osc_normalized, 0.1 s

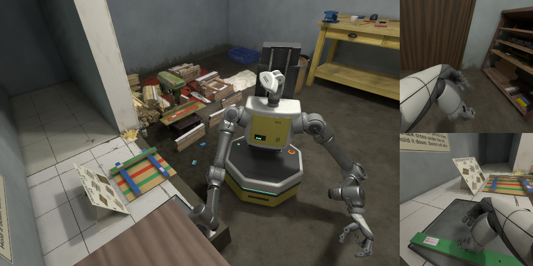R 762 -425 79, 57 -28 -77, -42 -91 2, 40, tips 14 23 134, 26 78 136, 7 79 136, -11 43 71. L 636 387 157, 58 -46 -67, -62 -79 0, 50, tips 13 -17 134, 25 -84 135, 7 -84 136, -11 -44 71. Base. Camera 1228 -62 1159, -75 -26 -61, -28 96 -5

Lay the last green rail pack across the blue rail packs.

[0.012, 0.037, -0.008, 0.007, 0.015, -0.002, 0.24, 0.000, 0.000, 0.000, 0.000, 0.000, 0.000, 0.000, 0.000, 0.000, 0.000, 0.000, 0.000, 0.000, 0.000, 0.000, 0.000, 0.000, 0.000, 0.03, 0.000, 0.000, 0.000, 0.000, 0.000, 0.000, 0.000, 0.000, 0.000, 0.000, 0.000, 0.000, 0.000, 0.000, 0.000]
